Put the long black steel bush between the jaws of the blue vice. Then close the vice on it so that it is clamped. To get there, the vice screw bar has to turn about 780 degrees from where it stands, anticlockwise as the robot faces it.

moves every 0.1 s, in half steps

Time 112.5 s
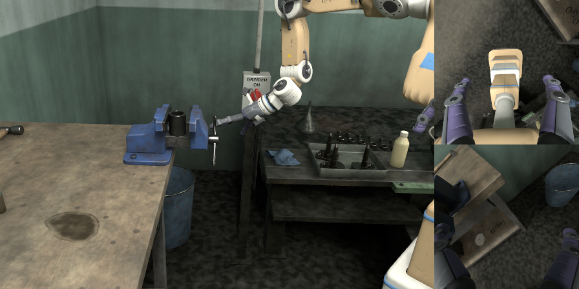C525 R507620529425564515551542575126t500401628i500602629e553520533 L599559388500600500430500571126t500575646i500426647e640475354

R501456472
R499446452
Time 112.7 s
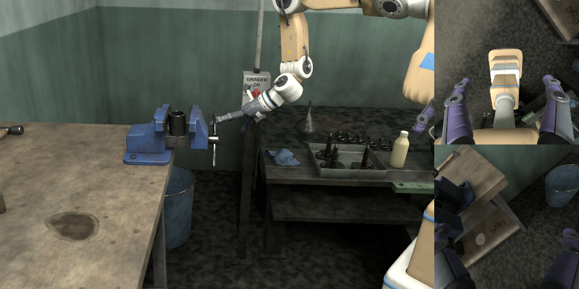C525 R507616526425564515551542575126t500402628i500602629e551517531 L599559388501600500430500571126t500575646i500426647e640475354

R498452437499500503500
R499466427t500492493
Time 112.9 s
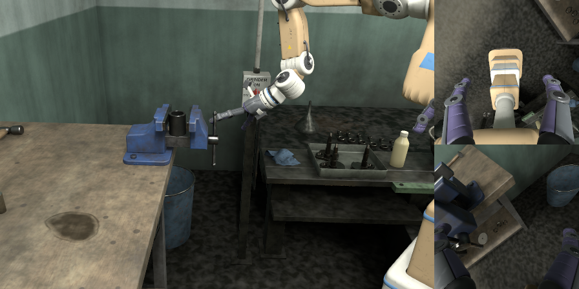C525 R506612519425564516551542575126t500402629i500602629e549514530 L599559387500600500430500571126t500575646i500426647e640475354

R500482424t500491492
R501504426
